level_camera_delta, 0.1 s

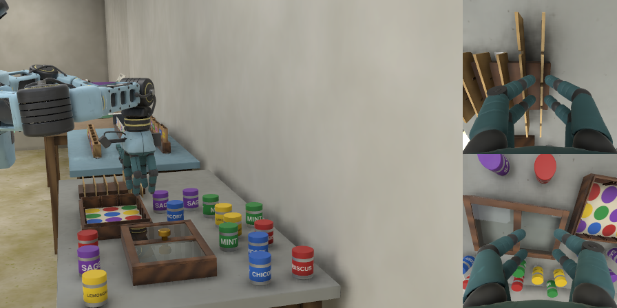R -219 342 1374, 0 100 0, -41 0 91, 41, tips 19 -29 131, 19 29 131, -19 29 131, -19 -29 131. L -331 435 1979, 0 100 0, 96 0 27, 13, tips 19 15 131, 19 -15 131, -19 -15 131, -19 15 131. Base. Camera 502, 0 19 98, 100 1 0

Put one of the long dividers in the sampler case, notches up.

R500500500500500500501t500500500i500500500m500500500r500500500 L503508500500500500501t500499500i500500500m500500500r500500500
